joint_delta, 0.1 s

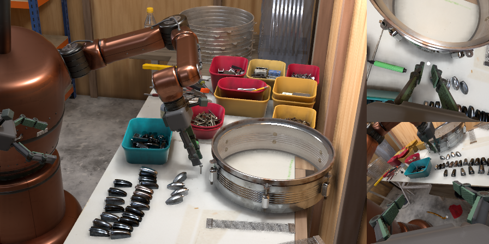R joints 60 57 -16 124 -79 64 -4, 534 -6 148, 8 87 -48, 95 -22 -23, 138. L joints 120 86 -92 95 -93 83 81, 726 388 63, 24 25 -94, 72 -70 -1, 24. Torso joints 64. Camera 1869 -443 941, -73 50 -47, 56 83 0

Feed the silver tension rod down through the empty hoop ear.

R500500500500500500499500 L484498497503492482507500
